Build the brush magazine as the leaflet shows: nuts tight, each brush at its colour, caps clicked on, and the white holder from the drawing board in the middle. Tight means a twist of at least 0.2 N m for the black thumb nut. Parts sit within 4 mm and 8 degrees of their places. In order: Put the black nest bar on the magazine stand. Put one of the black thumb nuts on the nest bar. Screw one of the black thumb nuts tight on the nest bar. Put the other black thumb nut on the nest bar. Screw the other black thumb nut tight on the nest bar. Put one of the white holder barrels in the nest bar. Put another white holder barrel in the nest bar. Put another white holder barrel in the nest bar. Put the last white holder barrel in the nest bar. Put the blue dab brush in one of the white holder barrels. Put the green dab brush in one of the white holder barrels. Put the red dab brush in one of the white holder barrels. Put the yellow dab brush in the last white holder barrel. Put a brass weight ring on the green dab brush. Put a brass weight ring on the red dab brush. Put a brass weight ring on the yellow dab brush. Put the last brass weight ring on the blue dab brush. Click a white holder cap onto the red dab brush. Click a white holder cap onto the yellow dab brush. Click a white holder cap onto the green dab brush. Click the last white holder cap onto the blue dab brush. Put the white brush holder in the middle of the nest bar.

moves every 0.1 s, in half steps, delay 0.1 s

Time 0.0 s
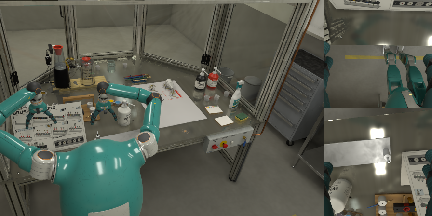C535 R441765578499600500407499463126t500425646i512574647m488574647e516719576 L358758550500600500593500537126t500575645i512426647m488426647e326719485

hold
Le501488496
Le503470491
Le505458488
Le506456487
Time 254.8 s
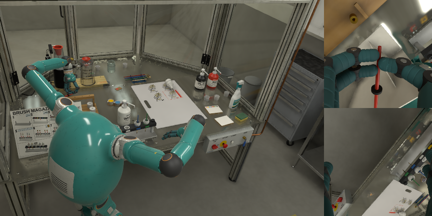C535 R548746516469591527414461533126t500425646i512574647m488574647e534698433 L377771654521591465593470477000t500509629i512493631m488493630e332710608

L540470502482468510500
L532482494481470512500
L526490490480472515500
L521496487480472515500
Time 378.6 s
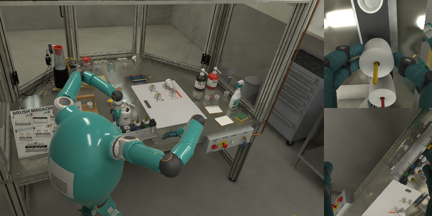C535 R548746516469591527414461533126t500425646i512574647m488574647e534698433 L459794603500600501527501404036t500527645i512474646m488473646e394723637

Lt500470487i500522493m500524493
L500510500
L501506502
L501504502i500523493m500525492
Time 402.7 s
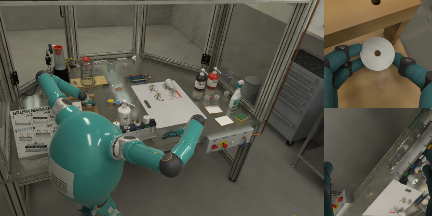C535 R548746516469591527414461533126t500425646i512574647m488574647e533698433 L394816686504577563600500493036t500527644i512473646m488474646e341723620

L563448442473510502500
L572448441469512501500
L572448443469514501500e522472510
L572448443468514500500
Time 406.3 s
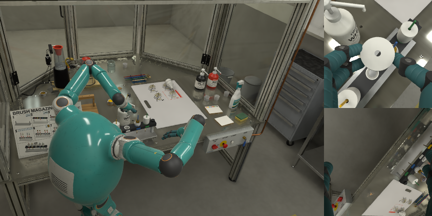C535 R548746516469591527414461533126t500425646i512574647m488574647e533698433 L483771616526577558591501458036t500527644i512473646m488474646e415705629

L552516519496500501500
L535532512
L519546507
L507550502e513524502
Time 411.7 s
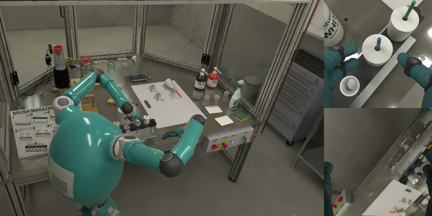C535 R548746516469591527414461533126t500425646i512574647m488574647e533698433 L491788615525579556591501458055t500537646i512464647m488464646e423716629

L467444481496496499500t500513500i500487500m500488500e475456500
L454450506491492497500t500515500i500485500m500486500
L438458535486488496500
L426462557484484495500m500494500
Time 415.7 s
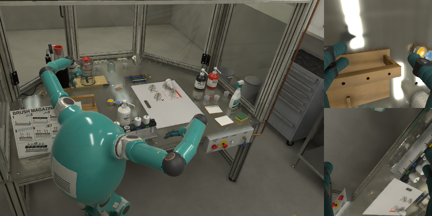C535 R554746519469591527414461533126t500425646i512574647m488574647e539698436 L375786712522594525592471526085t500552646i512449647m488449647e350719625

B532482501
B537479501
B541476502
B545473502
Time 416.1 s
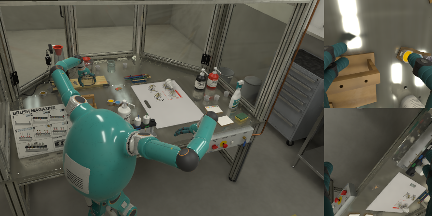C535 R570746528469591527414461533126t500425646i512574647m488574647e556698445 L391786720522594525592471526085t500552646i512449647m488449647e366719633

B549471502
B552469502
B555468503
B558466503
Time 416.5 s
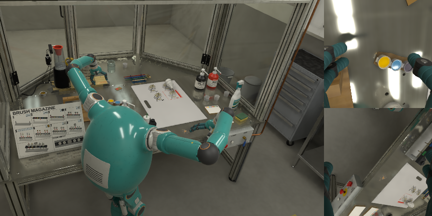C535 R591746538469591527414461532126t500425646i512574647m488574647e574698453 L410786729522594525592471527085t500552646i512449647m488449647e383719640

B560465503
B561464502
B562464502
B562464503
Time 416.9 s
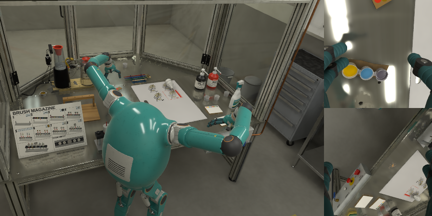C535 R622746554468591526413461531126t500425646i512574647m488574647e609698471 L440786744522594525592471527085t500552646i512449647m488449647e416719656

B562464503
B561464503
B560465502
B558466502
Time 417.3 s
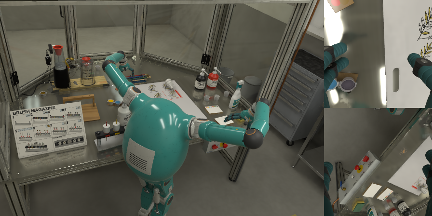C535 R650746570468591526413461531126t500425646i512574647m488574647e637698486 L466786758521594526592472528085t500552646i512449647m488449647e443719670

B555468502
B551470503
B548472502
L497500499 B545474502
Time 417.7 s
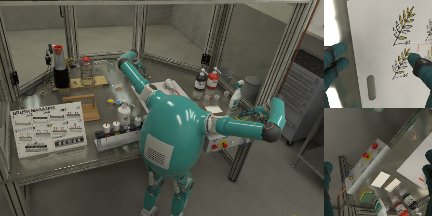C535 R674746583468591526413461530126t500425646i512574647m488574647e661698499 L488786770521594526591472529085t500552646i512449647m488449647e466719681

B540476502
B535479502
B530482501
B525485501
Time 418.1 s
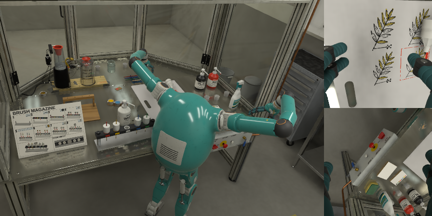C535 R689746591468591526413461530126t500425646i512574647m488574647e675698506 L503786777521594526591472529085t500552646i512449647m488449647e479719688

B519489501
B514492500
B508496500
hold
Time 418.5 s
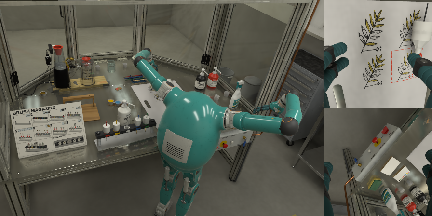C535 R697746596468591526413461529126t500425646i512574647m488574647e685698512 L510786781521594526591472530085t500552646i512449647m488449647e488719693

B500500500
B501499500
B502498500
B504498500
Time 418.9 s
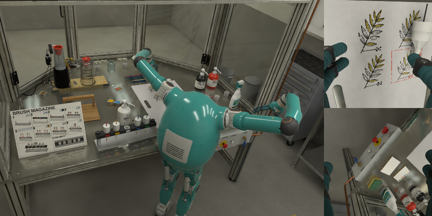C535 R697746595468591526413461529126t500425646i512574647m488574647e685698512 L510786781521594526591471530085t500552646i512449647m488449647e489719693

B505498500
B505497501
B505497501
B506496500
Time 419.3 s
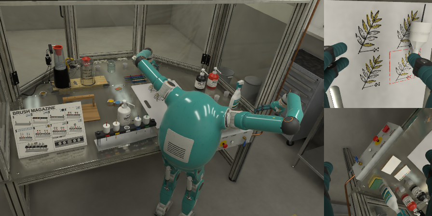C535 R698746597468591526413461529126t500425646i512574647m488574647e687698513 L512786782521594526591471530085t500552646i512449647m488449647e490719694

B506496500
B507496500
B507496500
B508495500
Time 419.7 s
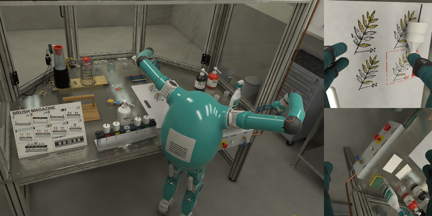C535 R702746598468591526413461529126t500425646i512574647m488574647e691698515 L515786784521594526591471530085t500552646i512449647m488449647e494719696

B508495501
B509495501
B509495500
B509495500
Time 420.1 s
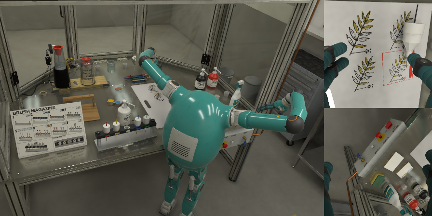C535 R706746601468591526413461529126t500425646i512574647m488574647e695698517 L519786786521594526591471530085t500552646i512449647m488449647e497719697

B509494500
B509494501
B509495501
B509495500
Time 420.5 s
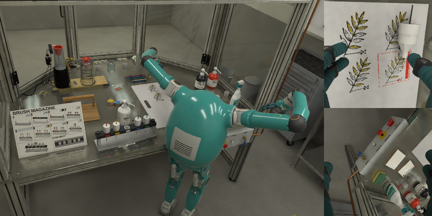C535 R710746603468591526413461529126t500425646i512574647m488574647e699698519 L523786788521594526591472530085t500552646i512449647m488449647e501719699

B509495500
B509495500
B509495501
B508495501
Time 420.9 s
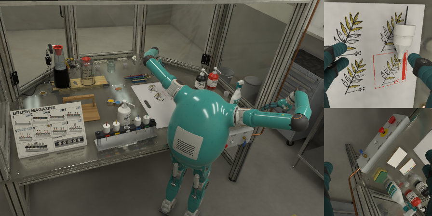C535 R714746605468591525413461529126t500425646i512574647m488574647e703698522 L527786790521594526591471530085t500552646i512449647m488449647e505719702

B507495500
B507496500
B507496500
B506497500
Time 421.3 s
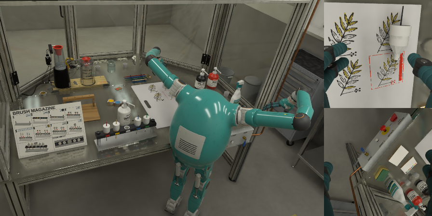C535 R717746607468591525413461529126t500425646i512574647m488574647e706698523 L530786792521594526591471530085t500552646i512449647m488449647e508719703

B505497500
B505497500
B504498500
B503498500
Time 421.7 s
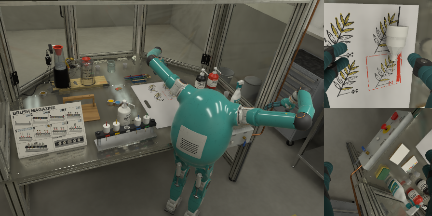C535 R719746608468591525413461529126t500425646i512574647m488574647e708698525 L532786793521594526591471530085t500552646i512449647m488449647e511719704

hold
B501499501
hold
hold
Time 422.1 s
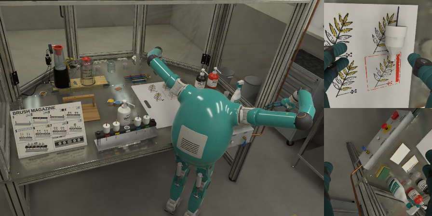C535 R720746609468591525413461529126t500425646i512574647m488574647e709698525 L532786793521594526591471530085t500552646i512449647m488449647e511719704

hold
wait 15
L508506504502500499500t500499500i500501500m500501500
L516516512
L531538519502498499500
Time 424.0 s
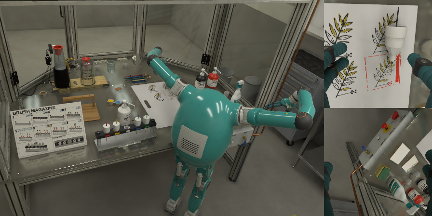C535 R720746609468591525413461529126t500425646i512574647m488574647e709698525 L533787794521594527591471530085t500551646i512449647m488450647e512720705

L545556528504498499500i500501500
L553566534506498500500
L554568537508498499500
L548568533506498498500
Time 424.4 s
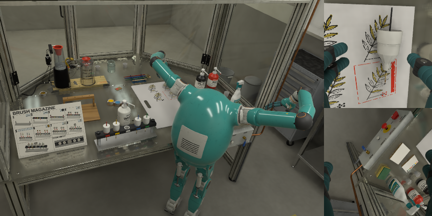C535 R720746609468591525413461529126t500425646i512574647m488574647e709698525 L543799800521593530590470530084t500551646i512450647m488450647e520728712

L543566530504498499500
L532560528
L520554523
L512544517502500499500
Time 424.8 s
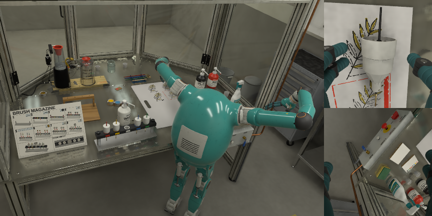C535 R720746609468591525413461529126t500425646i512574647m488574647e709698525 L551812806522592532590468530084t500551646i512450647m488450647e529737716

L508534512
L505520509
L503512503t500496500i500504500m500504500
L501506502t500488500i500512500m500512500
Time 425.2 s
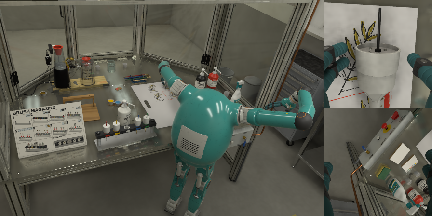C535 R720746609468591525413461529126t500425646i512574647m488574647e709698525 L553819809522592533590468530084t500551646i512450647m488450647e537745718

L501504502t500489500m500512500
Lt500491500i500512500m500512500
Li500505500m500505500
Lt500501500i500501500m500501500
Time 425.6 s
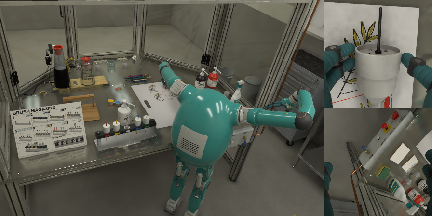C535 R720746609468591525413461529126t500425646i512574647m488574647e709698525 L553820809522592533590468530063t500541646i512461647m488461647e538746718

Lt500487498i500508499m500509499
L500498500t500473494i500518497m500519497
L500492500t500464489i500526494m500526494
L500484500t500467490m500526494
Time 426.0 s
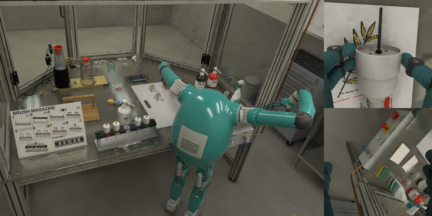C535 R720746609468591525413461529126t500425646i512574647m488574647e709698525 L553820809522592533590468530059t500539645i512462647m488462647e537745718

L500468500502500499500t500466489i500528493m500528493
L500456500504500499500t500468490i500527493
L503448503513504496500t500469491i500526494m500527494
L509448503523508493500t500470491m500526494
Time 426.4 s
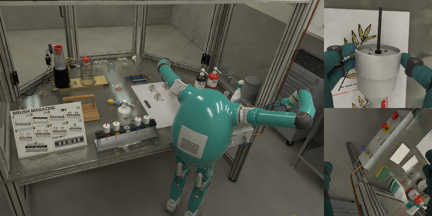C535 R720746609468591525413461529126t500425646i512574647m488574647e709698525 L554811810523590537590465527059t500538645i512462647m488462647e531738717

L509448503531508492500t500470492i500525494
L509448503535508491500t500471492m500525494
L509448503535510491500
L510448505535510491500
